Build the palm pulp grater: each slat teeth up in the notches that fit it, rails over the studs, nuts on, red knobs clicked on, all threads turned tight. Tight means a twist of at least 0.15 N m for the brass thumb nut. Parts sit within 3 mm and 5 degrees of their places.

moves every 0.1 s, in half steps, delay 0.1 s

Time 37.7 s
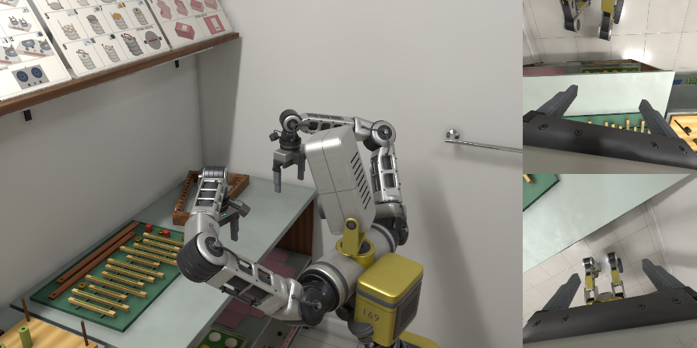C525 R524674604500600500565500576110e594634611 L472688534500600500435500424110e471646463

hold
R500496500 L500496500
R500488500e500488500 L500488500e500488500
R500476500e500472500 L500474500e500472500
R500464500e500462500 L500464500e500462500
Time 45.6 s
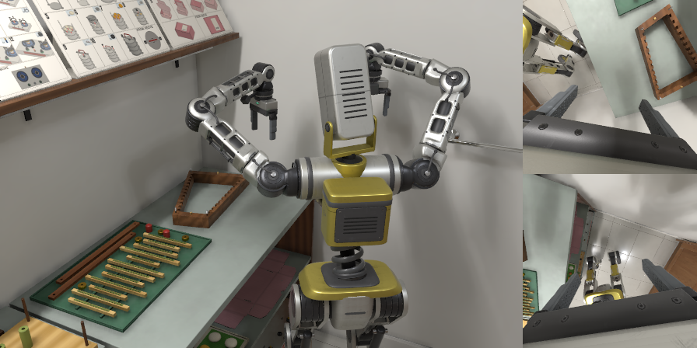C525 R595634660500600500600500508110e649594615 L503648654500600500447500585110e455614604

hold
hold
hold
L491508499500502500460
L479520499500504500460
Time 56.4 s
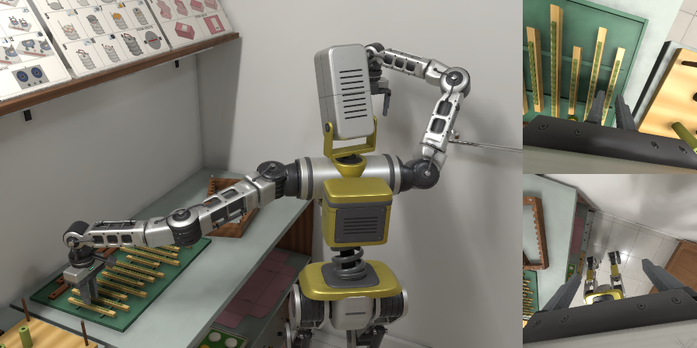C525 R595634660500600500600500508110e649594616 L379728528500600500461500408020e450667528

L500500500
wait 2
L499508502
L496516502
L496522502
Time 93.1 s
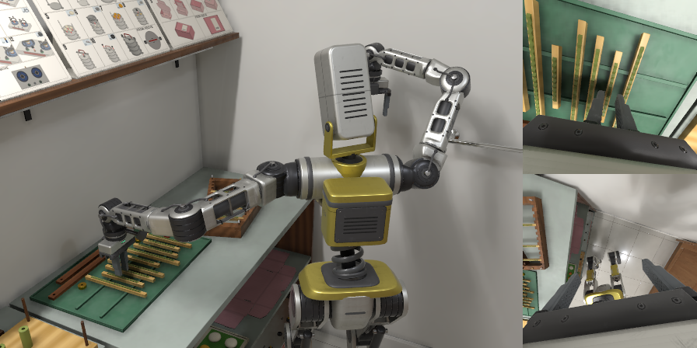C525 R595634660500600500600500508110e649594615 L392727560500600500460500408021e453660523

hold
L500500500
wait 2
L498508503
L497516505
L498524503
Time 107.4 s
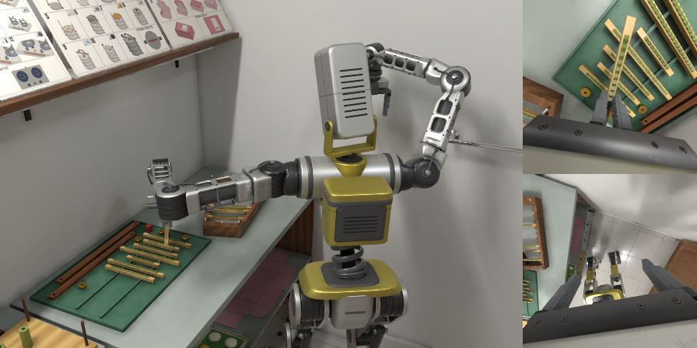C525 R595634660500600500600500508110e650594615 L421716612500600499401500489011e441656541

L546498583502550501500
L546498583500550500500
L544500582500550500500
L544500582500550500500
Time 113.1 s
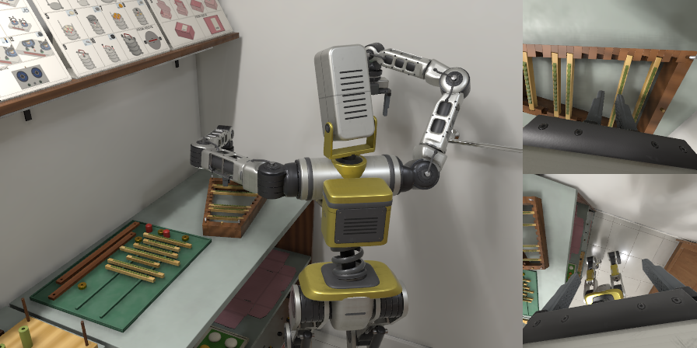C525 R595634660500600500600500508110e649595615 L463716689500600501516499599021e453653621

L445500402498506499500e444496406
L445500402498506499500e454492402
L446502403498506499500
L446502403498506499500
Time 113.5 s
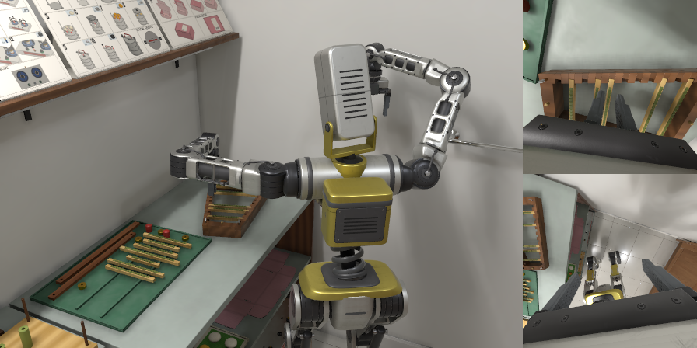C525 R595634660500600500600500508110e649594615 L450715665500600500521500598021e438652594

L444500403500506500500
L444500403500506500500
L446502403497506501500
L446502403497506501500
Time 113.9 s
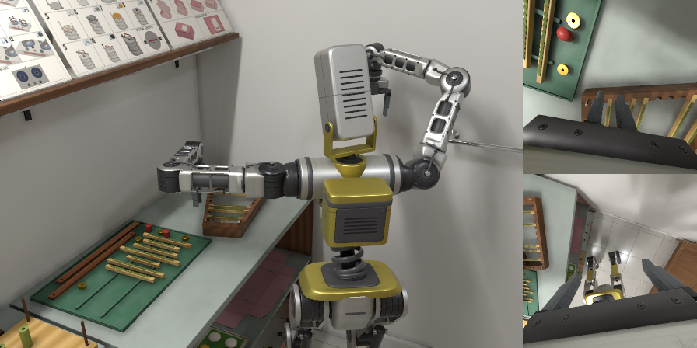C525 R595634660500600500600500508110e649594615 L439715647500600501525499597021e435653577

L448500404500506500500
L448500404500506500500
L445500404498506499500e521510415
L445500404498506499500
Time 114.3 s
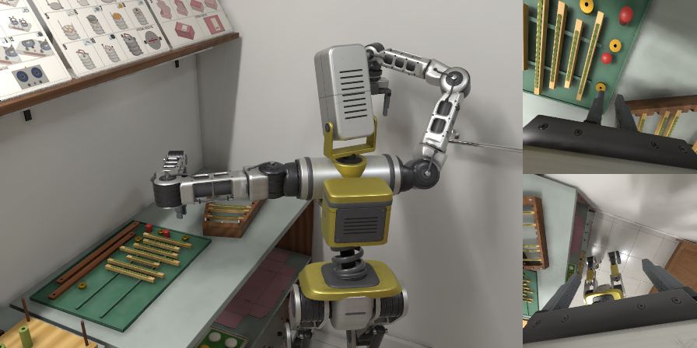C525 R595634660500600500600500508110e649594615 L426715623500600500530500595021e438655551

L446500403500506500500
L446500403499506502500
L445500404499506502500e531504437
Re500500500 L445500404498506499500e530506446
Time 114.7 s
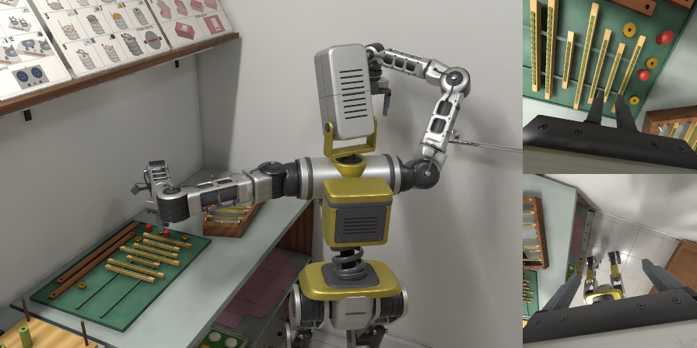C525 R595634660500600500600500508110e649594615 L416715604500600500534500594021e442656539

L446500403498504499500e532506451
L446504403500504500500
L449512406499504502500
L449520411499504502500
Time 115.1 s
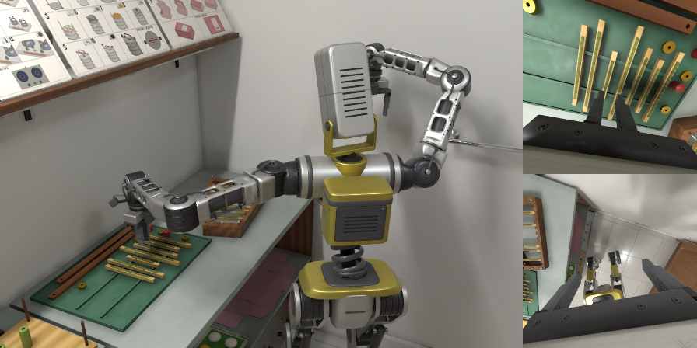C525 R595634660500600500600500508110e650593616 L403717580500600500538500593021e450656526

L458534426500504500500
L472546450e506518494
L485544475
L495532490
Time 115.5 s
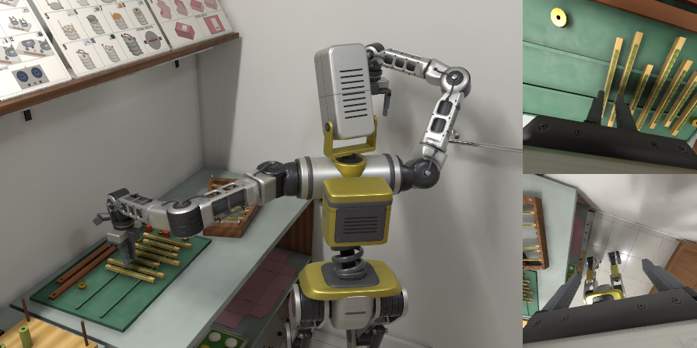C525 R595634660500600500600500508110e649594615 L396725568501600501539499592021e452659524

L499518497
hold
hold
hold
hold
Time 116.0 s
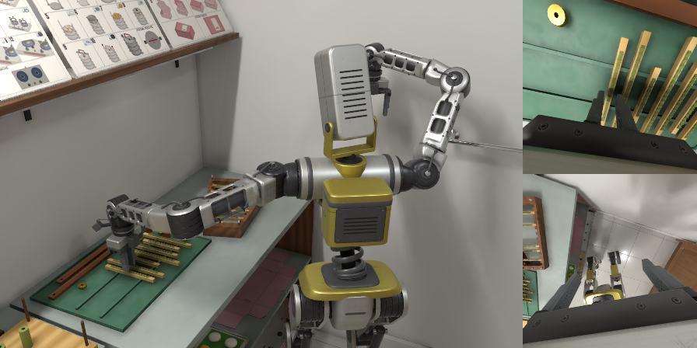C525 R595634660500600500600500508110e649594615 L396728568500600500539500592021e452660524

L499508502
L498516503
L498522503
L499526502
L500524500
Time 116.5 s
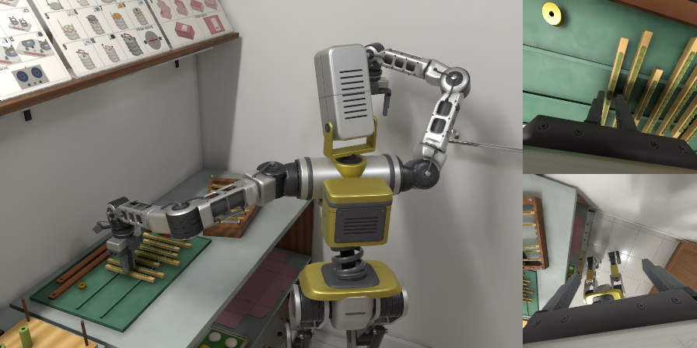C525 R595634660500600500600500508110e649594615 L395731568500600500539500592021e451660525

L500516500
L500508500
hold
hold
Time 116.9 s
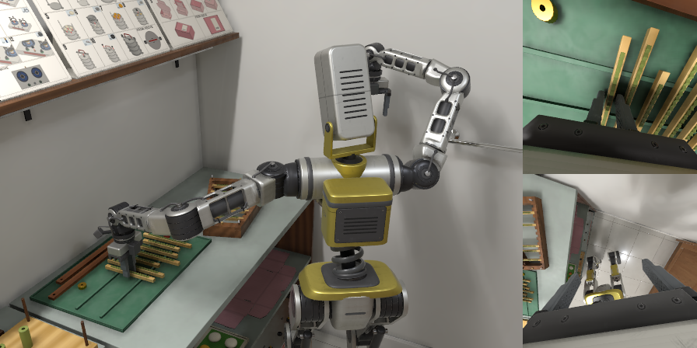C525 R595634660500600500600500508110e649594615 L395734568500600500539500592021e451661526

L499498502500502500479
hold
L500500500
hold
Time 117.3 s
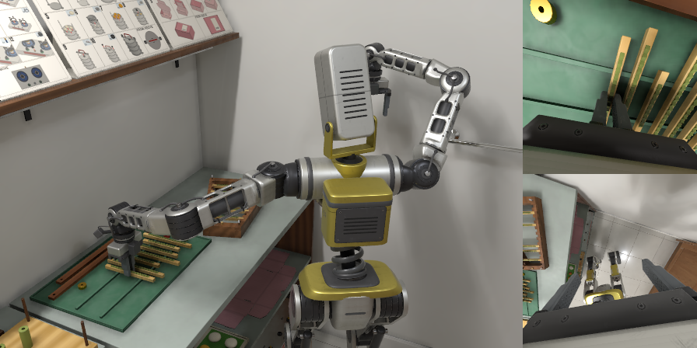C525 R595634660500600500600500508110e649594615 L395734568500600500540500592011e451661526

hold
hold
L500488500
L502472501
L504454505
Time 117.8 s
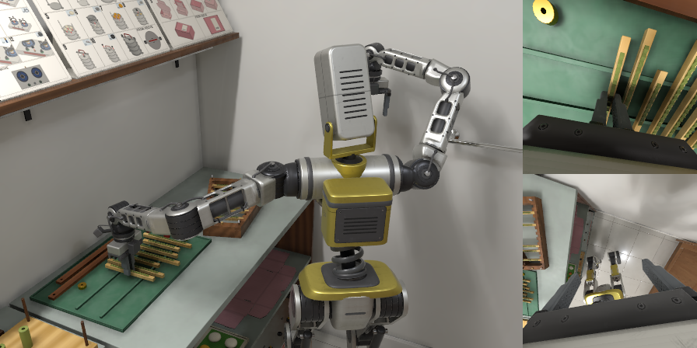C525 R595634660500600500600500508110e649594615 L395732569500600500540500592011e451661526

L509440512500498500500
L525436536e502488497
L542440562500496500500
L552460580500494500500
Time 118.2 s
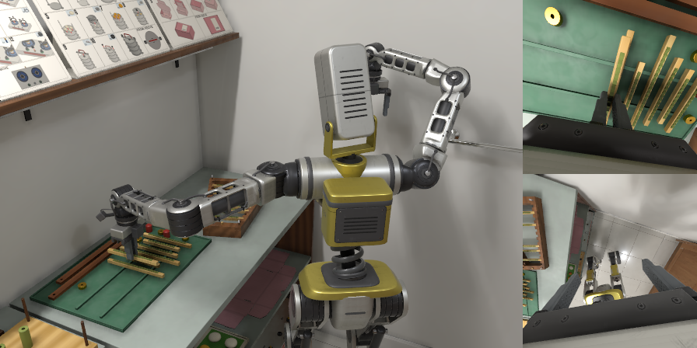C525 R595634660500600500600500508110e649594615 L401718576499600500538500592011e451657525

L559480589498494499500
L561494593498494499500
L561498593501494498500e473506542
L561500593503494499500
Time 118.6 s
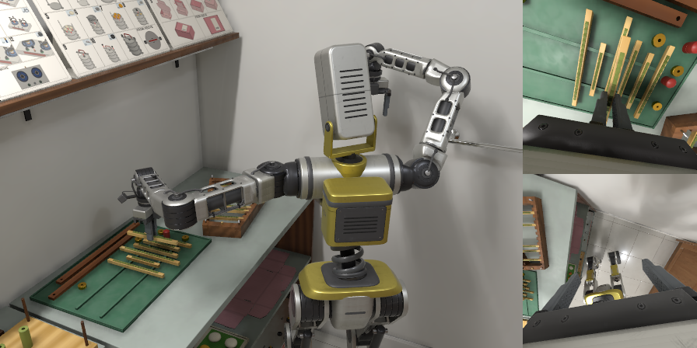C525 R595634660500600500600500508110e650594615 L414715596500600500534501594011e446656532

L561500593501494498500
L561500593500492500500
L561500593500492500500
L561500593501492498500
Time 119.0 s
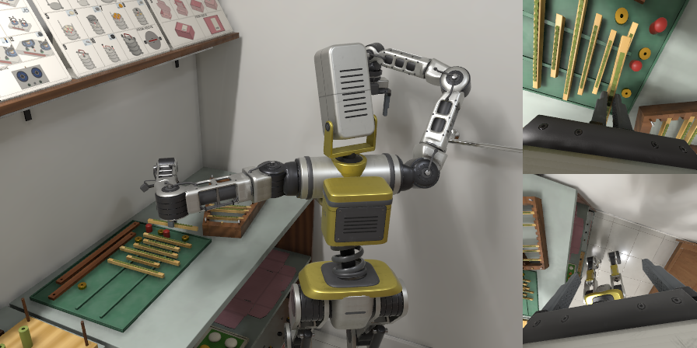C525 R595634660500600500600500508110e650594615 L426715614499600500529501596011e441655542

L561500593501492498500
L561500593500494500500
L561500593502494501500
L561500593502492501500
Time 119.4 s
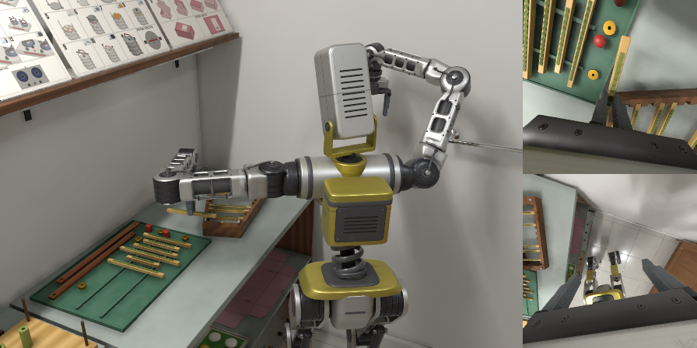C525 R595634660500600500600500508110e650594615 L439716635500600499524501597011e436654560

L559500592500492500500
L562500591501494498500
L562500591501494498500
L559500592502494501500
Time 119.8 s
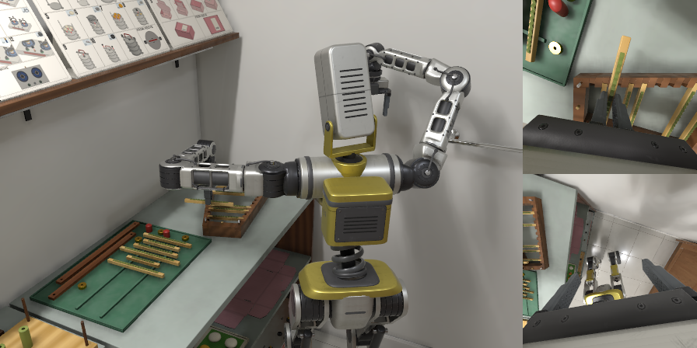C525 R595634660500600500600500508110e650594615 L453716655500600500519500598011e435653582

Re500502500 L559502592502494501500e531492600
L560508590500494500500
L556514585
L544530566502498501500
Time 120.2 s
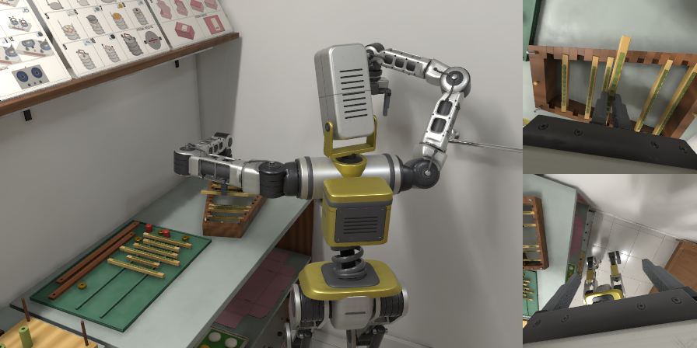C525 R595634660500600500600500508110e650594615 L466717675500600499514501599011e442652605

L529540545503498499500
L513536522
L503524507
L500512500
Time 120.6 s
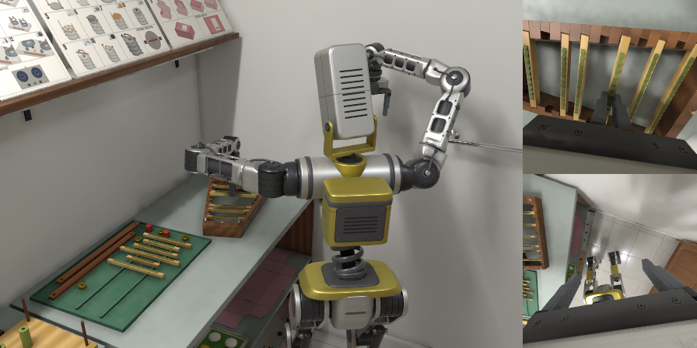C525 R595634660500600500600500508110e650594615 L471725683500600500513500599011e449656616

L500504500
hold
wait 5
L500502500
L500506500
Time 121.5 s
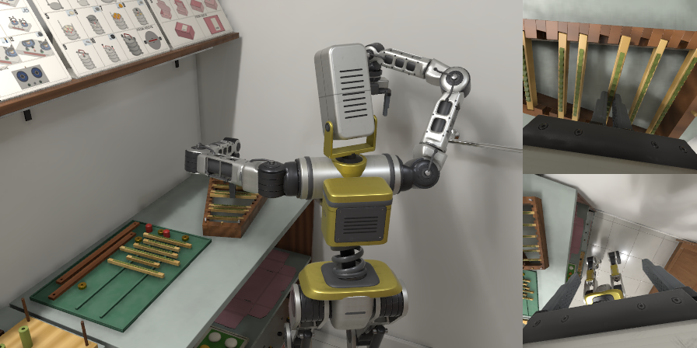C525 R595634660500600500600500508110e650594616 L471725683500600500513500599011e449656616

L500508500
L500510500
L500510500
L500510500
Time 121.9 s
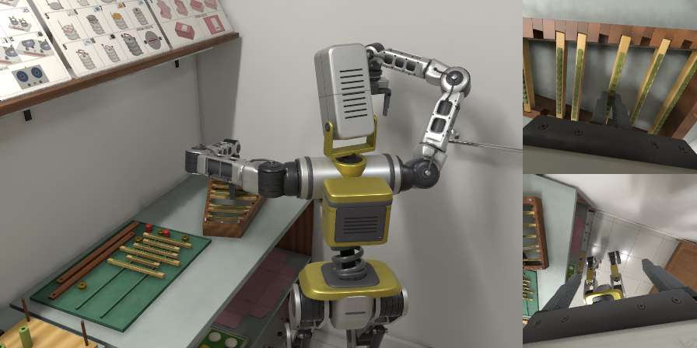C525 R595634660500600500600500508110e650594616 L471727683500600500513500599011e449657616

L500510500
L500508500
L500508500
L500508500
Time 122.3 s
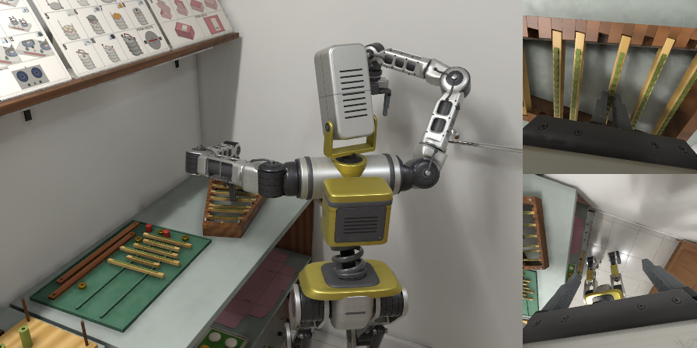C525 R595634660500600500600500508110e650594616 L471729683500600500513500599011e450658616

hold
hold
L500500500500500500510
hold
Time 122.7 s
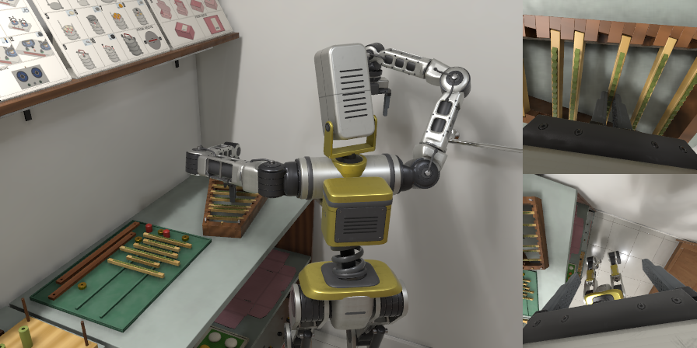C525 R595634660500600500600500508110e650594616 L471730683500600500513500599021e450658616

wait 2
L500498500
L500490500
L499476497
L493458491e490478489
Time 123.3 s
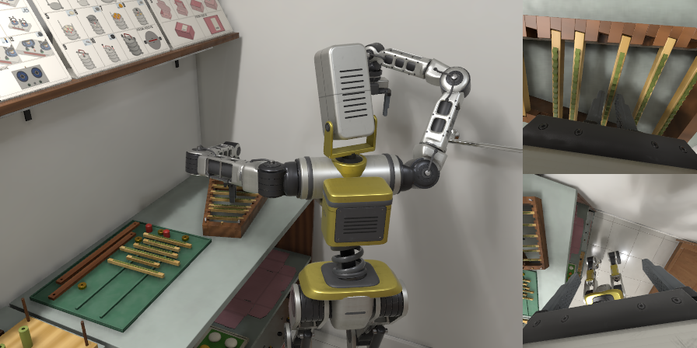C525 R595634660500600500600500508110e650594616 L471728683500600500513500599021e449657616

L486446480500502500500e483472478
L471450455
L454460433500504500500
L443476419500506500500
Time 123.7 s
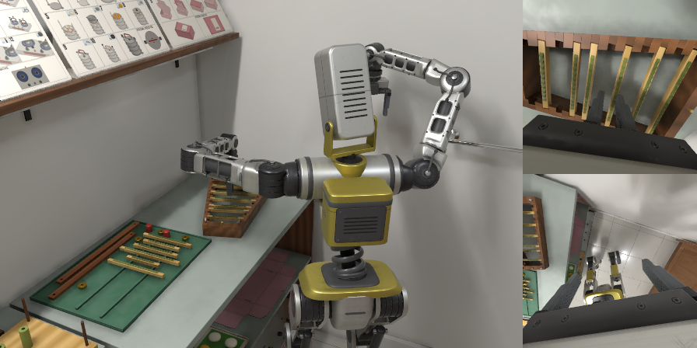C525 R595634660500600500600500508110e649594616 L467718676500600500515500599021e443652606

L442488414500506500500
L442496414498506499500
L442500414498506499500
L442502414497506501500
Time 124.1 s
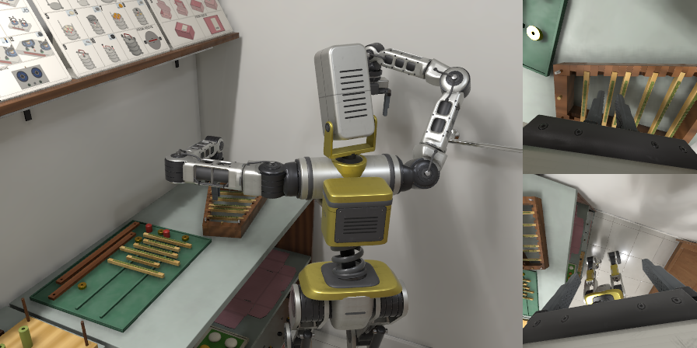C525 R595634660500600500600500508110e649594616 L456715660500600501519499598021e437653590

L440500413499506502500
L440500413500506500500
L443500412498508499500
L442500414498508499500e513508412
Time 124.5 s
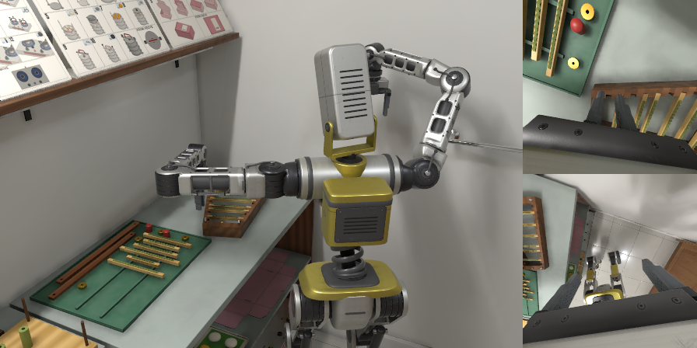C525 R595634660500600500600500508110e650594616 L442715640500600501523499597021e435654569

L442500414500508500500e517512413
L442502414500508500500e521510419
L442500414499506502500e525508424
L440500413499506502500
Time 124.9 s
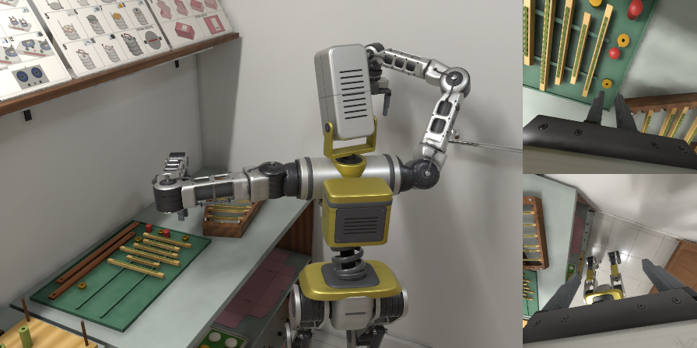C525 R595634660500600500600500508110e649594615 L428716619500600501530499595021e440656545

L440500413500506500500
L440500413498506499500
L442500414498508499500
L442504414499506502500e527508458
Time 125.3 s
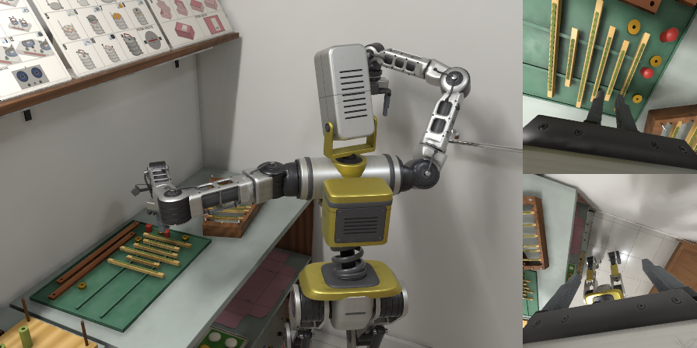C525 R595634660500600500600500508110e649594615 L415715600501600500535500594021e446656533

Re500500500 L441506416499506502500
L446518419500506500500e518504474
L451528426500504500500
L464538448
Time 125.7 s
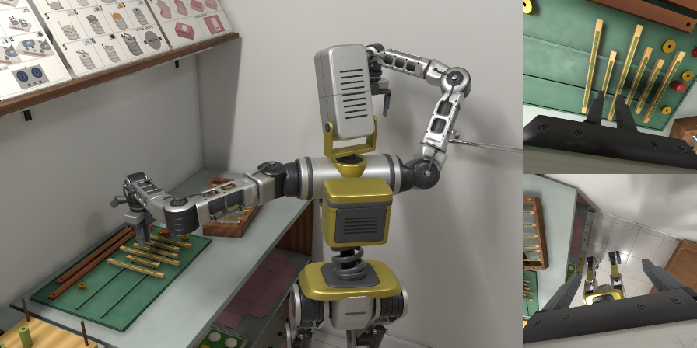C525 R595634660500600500600500508110e649595616 L404718583500600500538500592021e449658527

L477546468499502502500
L490538485
L498524496
L500512500
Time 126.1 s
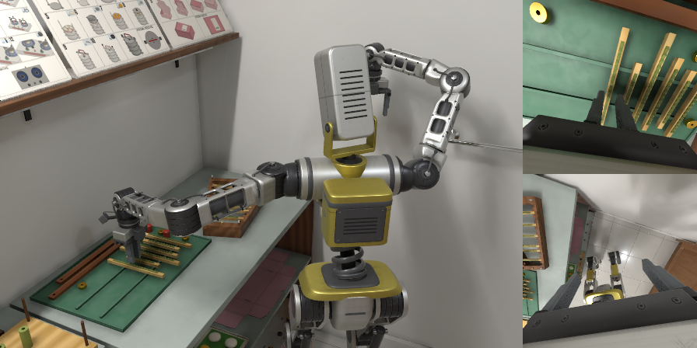C525 R595634660500600500600500508110e649594615 L399726575500600500540500592021e450658526

hold
hold
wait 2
L499506502
L496516502
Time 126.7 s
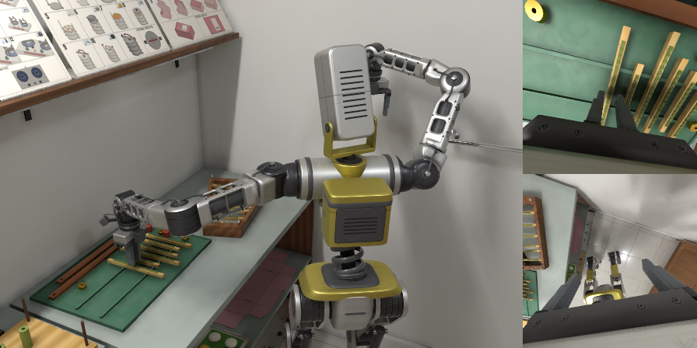C525 R595634660500600500600500508110e649594615 L399728575500600500540500592021e450659527

L496524502
L499528502
L500522500
L500516500
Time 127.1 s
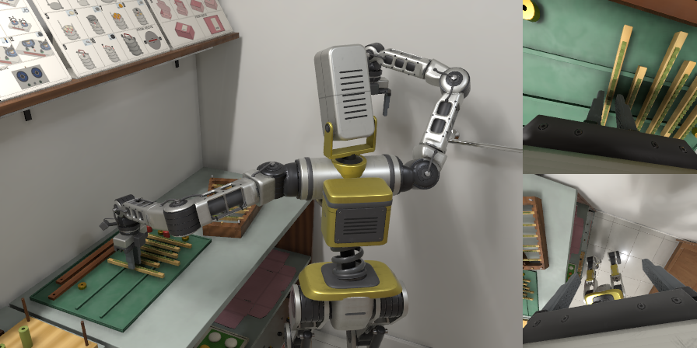C525 R595634660500600500600500508110e649594615 L398732576500600500540500592021e449660528

L500508500
hold
hold
L500500500500500500479
